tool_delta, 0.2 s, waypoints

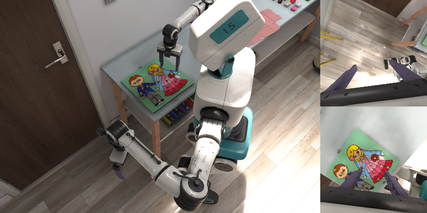R 29 1166 1031, 0 100 0, 93 0 -37, 82. L -156 1039 410, 0 100 0, 28 0 96, 128. Base. Camera 1304, -2 84 54, 100 2 0

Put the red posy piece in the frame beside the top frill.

R481500470500500492529 L500500499500500500500
